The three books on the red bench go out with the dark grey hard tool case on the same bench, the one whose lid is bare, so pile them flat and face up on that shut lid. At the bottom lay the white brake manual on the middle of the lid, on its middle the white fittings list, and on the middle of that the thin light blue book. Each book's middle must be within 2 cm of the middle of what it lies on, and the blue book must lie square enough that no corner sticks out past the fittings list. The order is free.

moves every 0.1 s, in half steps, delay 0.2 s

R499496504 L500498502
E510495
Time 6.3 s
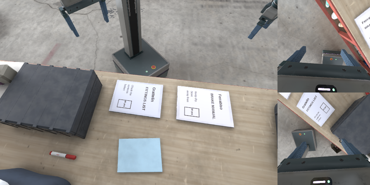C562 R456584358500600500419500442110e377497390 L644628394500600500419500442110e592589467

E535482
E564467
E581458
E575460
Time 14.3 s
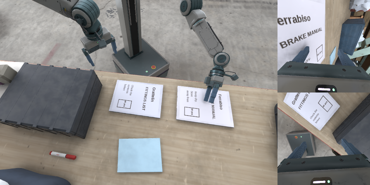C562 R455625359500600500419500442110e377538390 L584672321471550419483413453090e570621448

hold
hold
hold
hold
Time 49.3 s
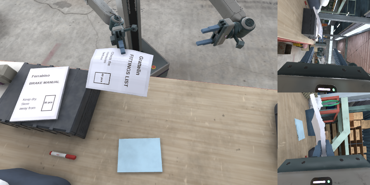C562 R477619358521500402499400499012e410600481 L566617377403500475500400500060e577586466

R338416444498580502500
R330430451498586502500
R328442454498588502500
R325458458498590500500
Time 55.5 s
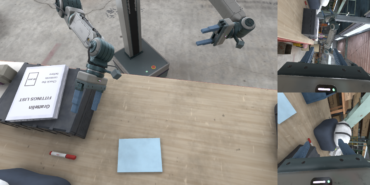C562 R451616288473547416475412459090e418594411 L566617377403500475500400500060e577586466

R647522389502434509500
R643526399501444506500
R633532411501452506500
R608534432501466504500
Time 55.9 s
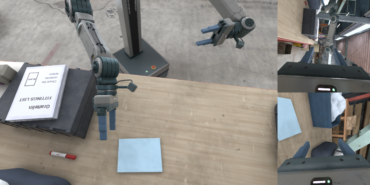C562 R474619269504549413498413451090e434592399 L566617377403500475500400500060e577586466

R577534453501476504500
R546524477
R522512492500494500500
hold
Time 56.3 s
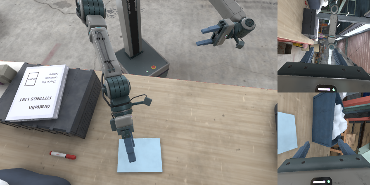C562 R492625256521550416512413452090e451584387 L566617377403500475500400500060e577586466

R502500502
hold
hold
hold
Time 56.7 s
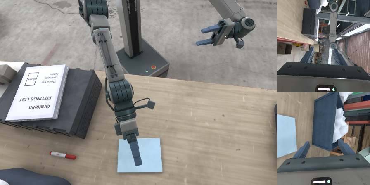C562 R495627254523550416513413452090e454582385 L566617377403500475500400500060e577587466

hold
hold
R499494506
R499492506
hold
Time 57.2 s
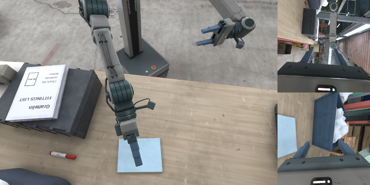C562 R495627254523550416513413452090e454582385 L566617377403500475500400500060e577586466

hold
hold
R501496504
hold
hold
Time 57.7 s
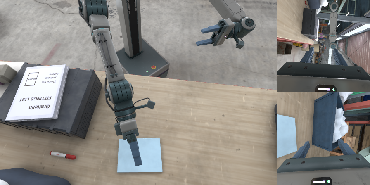C562 R495627254523550416513413452090e454582385 L566617377403500475500400500060e577586466

R501498504 L499500504
R499506504e505508497 L499508504e505504495
R499520504e505520497 L499520504e505518495
R499536504e505536495 L501536504e505534495
R499550504e507544495 L502550502e508540491
R502560502e509548494 L502562502e510542490
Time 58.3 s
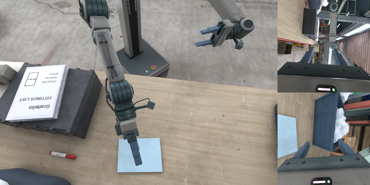C562 R495629255523550416513413452090e454584386 L565619377403500475500400500060e577587466

R502562502e509550494 L500564502e508544489
R502560502e509552494 L499560504e508548491
R499556504e507552495 L499556504e506550493
R499550504e505552497 L499550504e503550495
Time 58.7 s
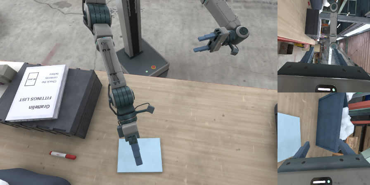C562 R495639254523550417513413452090e454591385 L566629377403500475500400500060e578595465

R499550504e505552495 L499552504e505550495
R499548504e505552497 L499550504e503552495
R502550502e505552495 L499552504e505550495
R502550502e505552495 L502552502e505550495
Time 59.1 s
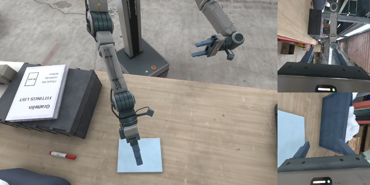C562 R495648255523550416513413452090e455600385 L566638377403500475500400500060e578603465

R502550502e505554495 L501552504e505552495
R499552504e505554497 L501554504e505552495
R499552504e505554497 L499552504e505552495
R499552504e505552497 L499552504e503552495
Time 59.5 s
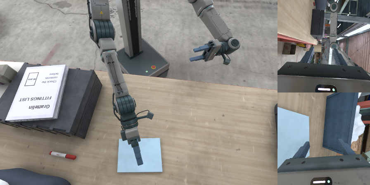C562 R495656254523550416513413452090e455609385 L566646377403500475500400500060e578612465

R500550502e505552497 L500550502e503550495
R500546502e503554496 L500548502e503554496
R502538502e500556498 L500540502e498558500
R501526504e500542498 L499528504e500544500
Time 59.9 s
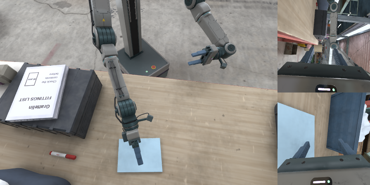C562 R495665255523550416513413452090e455618385 L566655377403500475500400500060e578621465

Le500524498
R499502504
hold
hold
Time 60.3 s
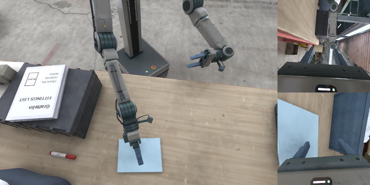C562 R495670254523550416513413452090e454625386 L566660377403500475500400500060e577629466

hold
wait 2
R501506504
R501514504
R501522504
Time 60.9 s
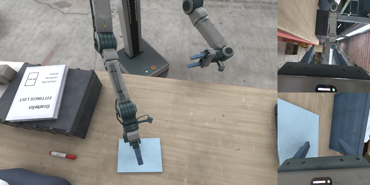C562 R495670255523550416513413452090e454626386 L566660377403500475500400500060e577630466

R501524506
R498516528
R495508554
R489506583
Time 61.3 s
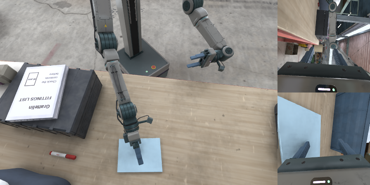C562 R495673255523550416513413452090e455625385 L566660377403500475500400500060e577630466

R485506603
R484506617
R484506625
R484506629
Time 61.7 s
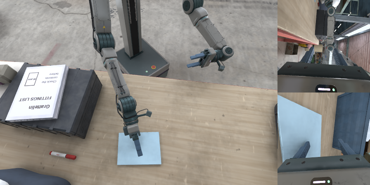C562 R494674265523549416513413452088e448633394 L566660378403500475500400500060e577629466

R483506631
R481506631
R483506631
R483506631
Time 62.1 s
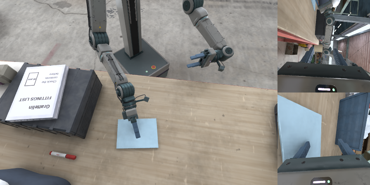C562 R492674283523549416513413453088e436642409 L566660377403500475500400500060e577629466

R483506633
R483506633
R481506633
R481506631
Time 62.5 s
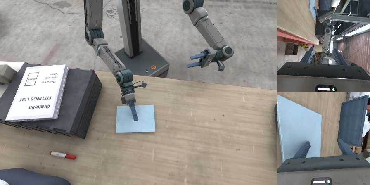C562 R489674303523549416513413453088e426646424 L566660377403500475500400500060e577629466

R481506631
R481506631
R483506631
R481506633
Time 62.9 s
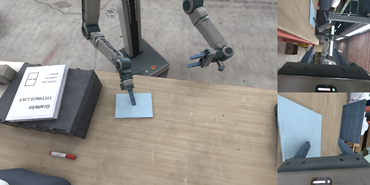C562 R486674323523549416513413453088e417648440 L566660377403500475500400500060e577629466

R481506633
R481506633
R482506629
R483506623
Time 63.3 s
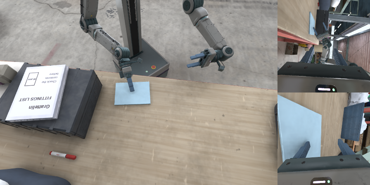C562 R484674342523549416513413453088e412647457 L566660377403500475500400500060e577629466

R483506611
R485504595
R488496579500500500500
R489480565494500499500 L500498500
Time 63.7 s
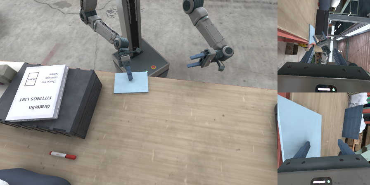C562 R482674361523549416513413453088e409644475 L566660378403500475500400500060e577629465

R489464561488500498500
R491462576483500494500
R488472596477500493500
R488484610475500493500
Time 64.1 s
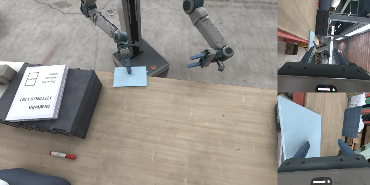C562 R480672372523547415513412455090e409641488 L566660377403500475500400500060e577629465

R488490610475500493500
R491498592477500493500
R493510572479498494500
R496522548480498496500
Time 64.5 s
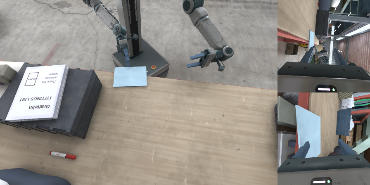C562 R478668387524535410509406466090e412632509 L566660377403500475500400500060e577629465

R497534534480498496500
R497544524477498493500
R498552518475498493500
R503560505471498492500
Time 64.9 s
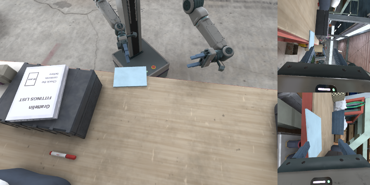C562 R477671397525524406507403477090e415627519 L566660377403500475500400500060e577629465

R508562489469498492500
R515552466473498492500
R517536446481498494500
R519522437
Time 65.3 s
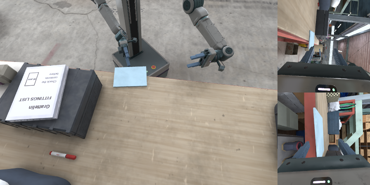C562 R476680398526510404503400491090e417630515 L566660377403500475500400500060e577629465

R517512436495500497500
R512506453
R508502473498500500500
R502500490
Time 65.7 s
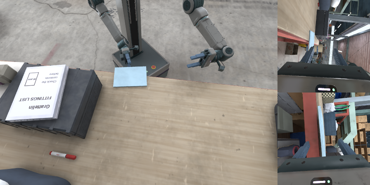C562 R479686389527501404500400499090e420638505 L566660377403500475500400500060e577629465

hold
hold
hold
hold
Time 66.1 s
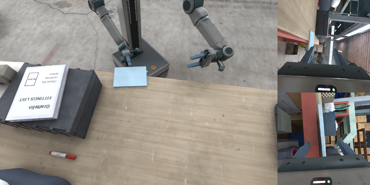C562 R480686385527500404500400500090e420640502 L566660377403500475500400500060e577629465

R500498500
R500500500
hold
R500500500
hold
hold
R500498502500500500460
R500498502500500500460
R500498502500500500460
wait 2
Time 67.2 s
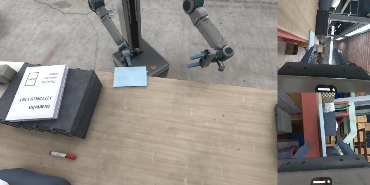C562 R480686385527500404500400500090e420640501 L566660377403500475500400500060e577629465

R500498502500500500460
R500498502500500500460
R500498502500500500460
R500498502500500500460
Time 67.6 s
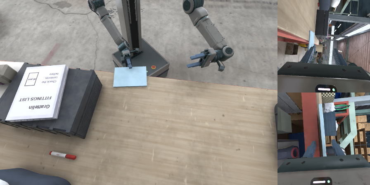C562 R480686385527500404500400500050e420640501 L566660377403500475500400500060e577629465

R500498502500500500462
hold
hold
hold
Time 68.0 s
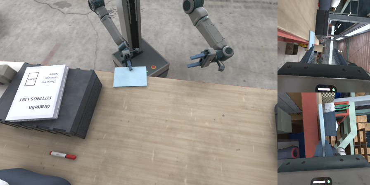C562 R480686385527500404500400500008e420640501 L566660377403500475500400500060e577629465

hold
R500496500 L500494502
R500488500e500492498 L500486502e500488498
R500474502e500476498 L500472502e500474498
R500454502e502460500 L500456502e500456498
R500436502498500500500e500448502 L500438502e498450500
R500428502e500442502 L499430504e498448502
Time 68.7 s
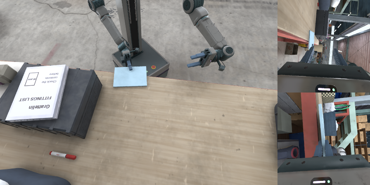C562 R480685385527501404500400499008e420639501 L566658377403500475500400500060e577628465

R500428502e500442502 L499430504e498444502
R500434500e500442500 L497434504e500442500
R500438500e502442498 L500438502e500438498
R500438500e502442498 L500438502e500438498
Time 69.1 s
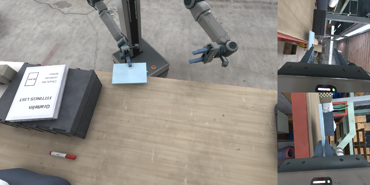C562 R480675385527500404500400500008e420630502 L566649377403500475500400500060e577620466

R500440502e502442498 L500440502e503438496
R500436502e500442500 L500438502e502438498
R500440502498500500500e502442498 L500440502e503438496
R500440502e502442498 L500440502e503438496
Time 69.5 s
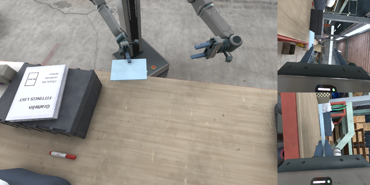C562 R480666385527500404500400500008e420621502 L566639377403500475500400500060e577611466

R500446502e503444496 L500446502e505436495
R500456502e505450495 L500456502e506438493
hold
R500484502
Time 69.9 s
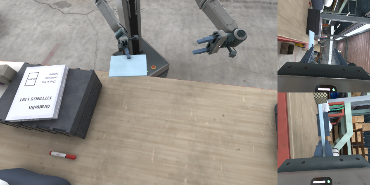C562 R480657385527500404500400500008e420612502 L566630377403500475500400500060e577602466

hold
L500494502
R500496502
hold
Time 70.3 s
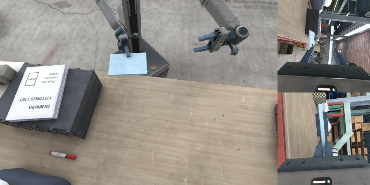C562 R480654385527500404500400500008e420608501 L566628377403500475500400500060e577597465

hold
R495472495
R487446483500504500500
R466416465500514500500
R443396448498526500500
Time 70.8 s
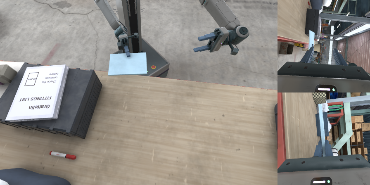C562 R480654385527500404500400500008e420608501 L566627377403500475500400500060e577597465

R413390429498542500500
R388396418498554500500
R369410412500568500500
R357422409500576500500
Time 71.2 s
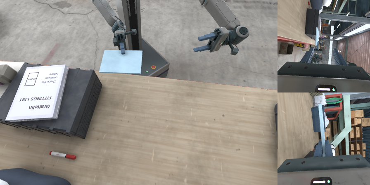C562 R473640378516500401500400500008e414606500 L566627377403500475500400500060e577597465

R349434412500584500500
R344444415500588500500
R341452420502590500500
R340456422505590497500
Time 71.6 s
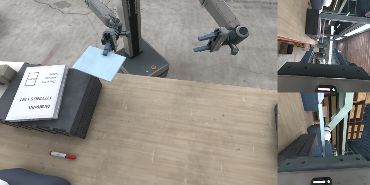C562 R452627363478499402500400501008e407609485 L566627377403500475500400500060e577597465

R340462424508588489500
R340468426510586482500
R339476428512582472500
R341480428511576466500
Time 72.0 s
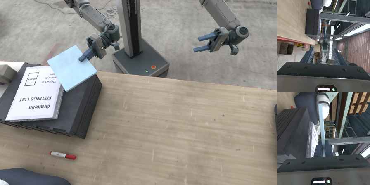C562 R427621350436503423498400499008e402610459 L566627377403500475500400500060e577597466

R341484428510566461500
R345488431508554461500
R355504440505536466500
R375522454502520472500
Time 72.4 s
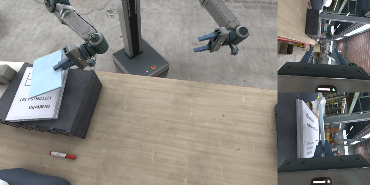C562 R403619338413520455479402496008e390598430 L566627377403500475500400500060e577597466

R414540472501510474500
R451544488501504476500
R480532498500502482500
R496518501
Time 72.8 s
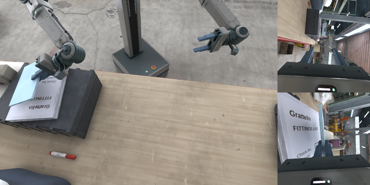C562 R382622329412537469462408498008e378580417 L565627377403500475500400500060e577597466

R500504502
hold
hold
hold
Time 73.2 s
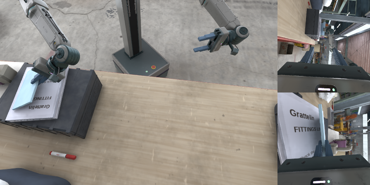C562 R380627328415544470455411498008e377578417 L566627377403500475500400500060e577597466

hold
R500496502500500500540
R500496502500500500540
R500496502500500500540
R500496502500500500540
R502496502500500500540
R501496504500500500540
R501496504500500500540
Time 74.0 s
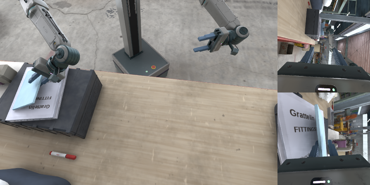C562 R379627328415544470455411498037e377578417 L566627377403500475500400500060e577597466

R501496504500500500540
R500496502500500500540
R500496502500500500522
hold
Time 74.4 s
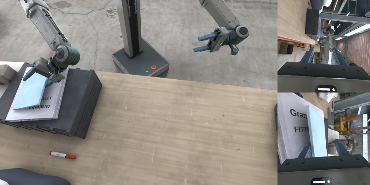C562 R380627328415544470455411498079e377578417 L566627377403500475500400500060e577597466

hold
R501496504500500498500
R504500503500500492500
R507504504499500484500
R520504504500500480500
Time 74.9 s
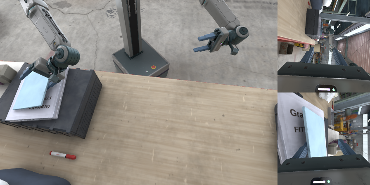C562 R380627328415544470454411498091e377578417 L566627377403500475500400500060e577597466

R532504504502500480500
R543500507
R553494509
R554478523498498498500
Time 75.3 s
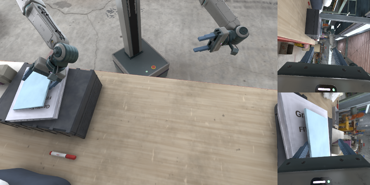C562 R383628328420552471446416497091e375575416 L566627377403500475500400500060e577597466

R554460536498494500500
R566450546500484500500
R586450550500472500500
R614454550500458500500
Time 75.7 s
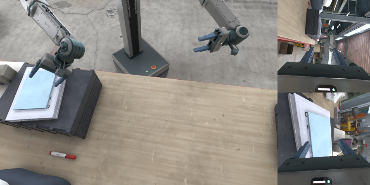C562 R391625332422554469444417496090e377578416 L566627377403500475500400500060e577597466

R639460549500448500500
R650464545500444500500
R646466542500444500500
R624470534498452500500
